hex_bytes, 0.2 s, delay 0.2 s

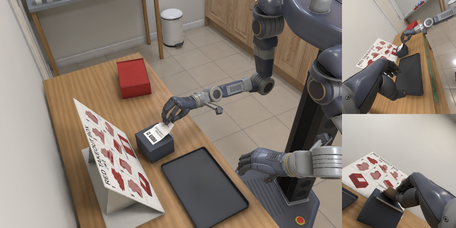R -64 802 833, -71 52 -48, -43 -86 -28, 0, tips 15 42 122, 21 51 126, 2 51 125, -11 45 119, -27 49 109. L 207 724 520, -17 98 13, 77 21 -61, 50, tips 15 -15 125, 21 -79 125, 4 -79 125, -12 -80 122, -27 -82 109. Base. Camera 916, -4 67 74, 100 6 0

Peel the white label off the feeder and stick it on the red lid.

64685078F8067B682AFFF8008008007FA7F67F28008008008008008008008008007FD8038018008008007CE800800800800800800800800800800800800800800800800800800
